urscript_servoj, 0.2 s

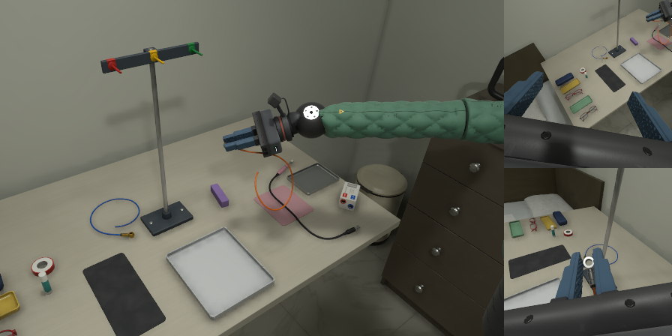R joints 87 110 -94 115 -37 17 -75, 608 -699 1059, 91 31 -29, 39 -88 27, 15. L joints 76 25 -27 110 -95 90 -16, 709 31 1410, 34 -78 -52, -92 -17 -36, 110. Torso joints 632. Camera 399 130 1616, 14 -79 -59, -98 -21 5
servoj([1.5102, 1.9273, -1.6420, 2.0050, -0.6395, 0.2949, -1.3119]) # right
rq_move(220) # right
servoj([1.3315, 0.4337, -0.4669, 1.9276, -1.6619, 1.5670, -0.2784]) # left
rq_move(0) # left
set_torso([0.632])

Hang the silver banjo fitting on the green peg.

servoj([1.6854, 1.9662, -1.7748, 2.0320, -0.5701, 0.2210, -1.4558]) # right
rq_move(255) # right
